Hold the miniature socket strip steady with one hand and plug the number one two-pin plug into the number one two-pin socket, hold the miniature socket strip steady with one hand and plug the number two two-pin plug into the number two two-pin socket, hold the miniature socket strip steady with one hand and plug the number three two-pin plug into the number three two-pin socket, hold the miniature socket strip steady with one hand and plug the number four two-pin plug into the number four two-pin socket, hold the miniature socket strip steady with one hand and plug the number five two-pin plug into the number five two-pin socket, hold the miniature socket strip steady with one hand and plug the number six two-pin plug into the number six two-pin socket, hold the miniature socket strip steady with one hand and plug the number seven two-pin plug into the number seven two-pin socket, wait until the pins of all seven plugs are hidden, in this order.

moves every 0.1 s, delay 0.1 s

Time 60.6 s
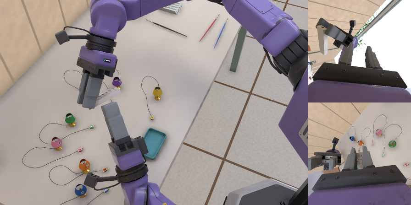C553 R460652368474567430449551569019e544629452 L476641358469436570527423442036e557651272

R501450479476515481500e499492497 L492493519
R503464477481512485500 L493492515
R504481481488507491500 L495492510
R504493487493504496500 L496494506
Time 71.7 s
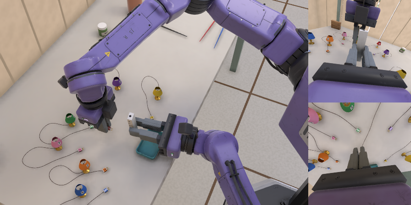C553 R470686368505599508535490593007e526617421 L487678367405503530529489595019e572688274

R513504484501496499500
R511504488
R510505491500498499500
R508504495
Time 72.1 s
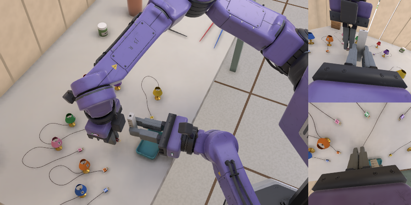C553 R475687362506599510530489595007e525616419 L487678367405503530529489595019e572688274

hold
R502501500
hold
hold
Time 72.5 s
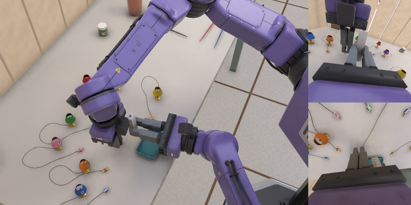C553 R476688361507599509530489595007e525617419 L487678367405503530529489595019e572688274

R502499504
R504498509500501500500
R506497516
R508496520500502500500
R508495521501502500500
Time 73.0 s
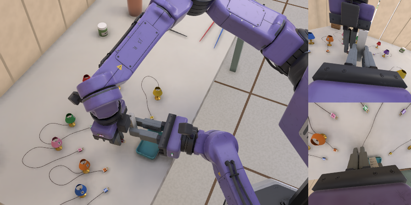C553 R478687365506599509530489595007e527617424 L487678367405503530530489595019e572688274

R508495519501502500500
R506496514
R504498509
R502499505
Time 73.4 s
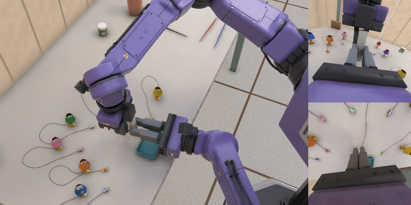C553 R480686371506599510532489594007e530616429 L487678367405503530530489595019e572688274

hold
hold
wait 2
R501500499
R502500499499501501500
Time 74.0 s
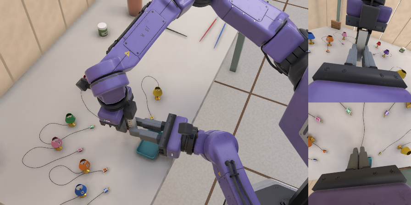C553 R481686372507599510532488594007e530616429 L487678367405503530529489595019e572688274

R503499498
R504499498
R505499498
R506499498
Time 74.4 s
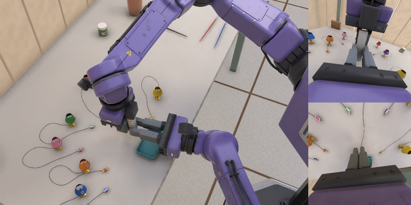C553 R481686371505599509533490594007e531616430 L487678367405503530529489595019e572688274

R506499498500500499500
R506500498
R505500498
R504500498
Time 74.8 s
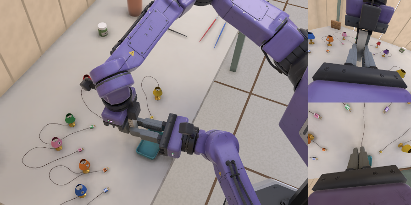C553 R483686371505599509533489594007e531616431 L487678367405503530530489595019e572688274

hold
hold
hold
R502500498500500499519
hold
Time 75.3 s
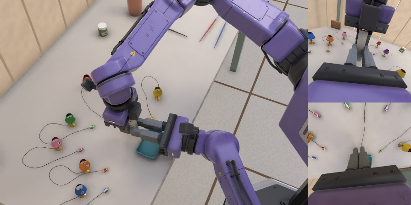C553 R483686371505599510533489594009e531616430 L487678367405503530530489595019e572688274

hold
R501500500
R500498501
R497495501
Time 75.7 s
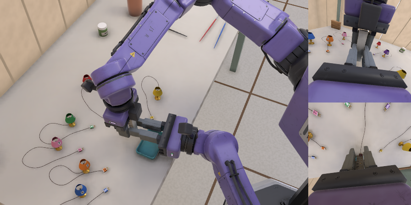C553 R484685370506599510533489594026e531616430 L487678367405503530529489595019e572688274

R492491501499499501500
R486488499498496503500e502493497
R483488496497490507500 L502500502
R483491491495482512500 L507500505
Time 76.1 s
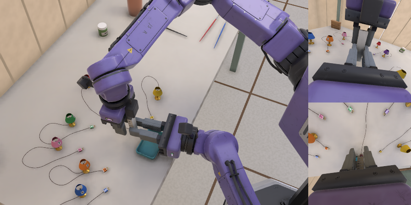C553 R480682370503600508529492595026e531615430 L487678367405503530529489595019e572688274

R486495485493475516500 L516500512
R489499481491471518500 L527500521
R491501479491469519500 L534499528
R492501478490469520500 L537499531e506508522
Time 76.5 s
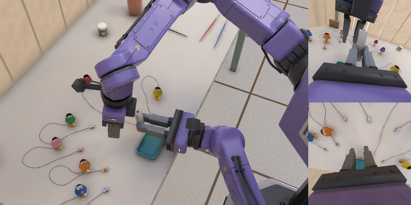C553 R475681364483598497498503600026e533617434 L494678373405503530530489595019e572690278

R492501477490468520500 L533499527
R493501476490468521500 L525500520
R494501476490468521500 L515499512
R495501476490468520500 L507500506
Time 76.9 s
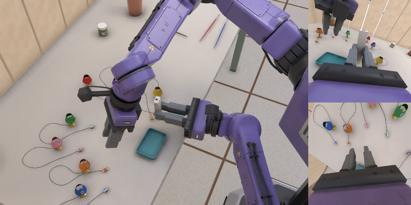C553 R472682357465590476460508591026e535622441 L504678381405503530529489595019e574692284

R495500476490468520500
R496501476490468520500
R496504478491472518500e504515510
R498509482492477515500e503508506
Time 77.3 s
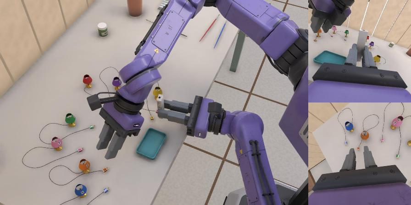C553 R471682349458578453428504570026e537628445 L504678381405503530530489595019e574692284

R499513488494484511500e502505504
R500514493496490506500
R500512497498495503500
R500507499
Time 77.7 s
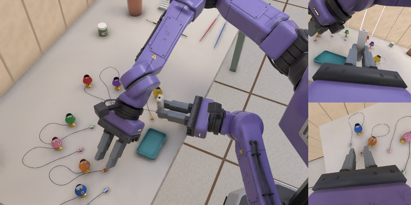C553 R470687345459571442418500558026e537630446 L504678381405503530529489595019e574692284

hold
hold
hold
R499503499
R498506498
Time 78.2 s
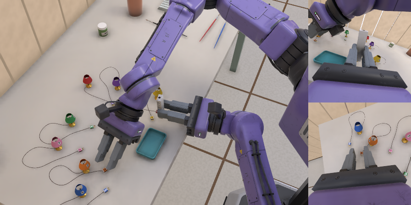C553 R470687345459571442418500557026e537630446 L504678381405503530529489595019e574692284

R497510497
R496512496
R497512497500500499500
R498510498
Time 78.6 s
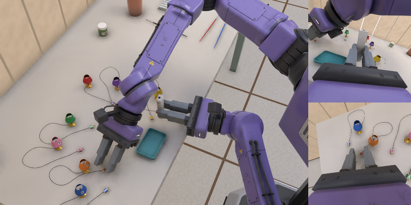C553 R469691344459571442418500557026e535631444 L504678381405503530529489595019e574692284

R499507499
hold
R500503500
R500501500
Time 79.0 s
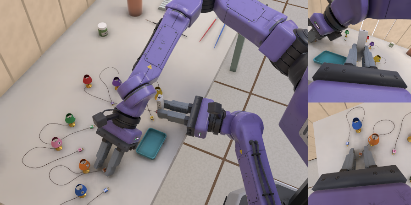C553 R469693344460571442418500557026e535631444 L504678381405503530529489595019e574692284

hold
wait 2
R500501500500500500474
hold
hold
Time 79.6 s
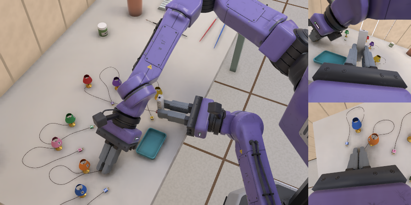C553 R469693344460571442418500557007e535631444 L504678381405503530529489595019e574692284

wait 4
R500500500
R501498500500498500500
R502496500500495500500
R503495500500490500500e502499502
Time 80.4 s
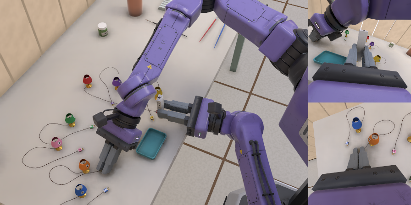C553 R469693344461571441417500556007e535631444 L504678381405503530529489595019e574692284

R505495501500484500500e502499502
R506498501500482500500e501502502
R505502501500483500500e499503500
R503504501500488500500e498501498
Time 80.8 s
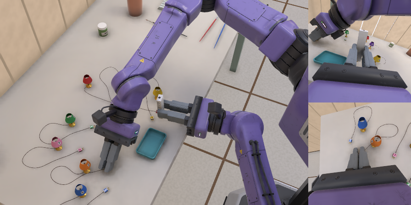C553 R471692344473571435408500539007e535632444 L504678381405503530530489595019e574691284

R502504500e499500499
R501503500e499498498
hold
hold
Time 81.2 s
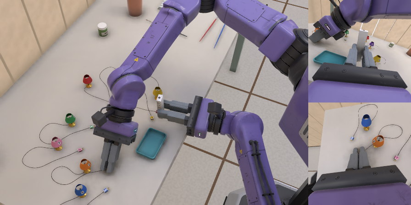C553 R471693345476571434406500534007e535631444 L504678381405503530529489595019e574692284

hold
hold
R500500500500500500515
R500500500501500499513
R500501499507500498500
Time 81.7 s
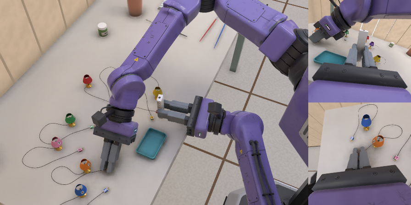C553 R471693345476571434406500534022e535631444 L504678381405503530529489595019e574692284

R500501498514500495500
R499500497522500492500
R499500496528500490500
R498500496532500489500
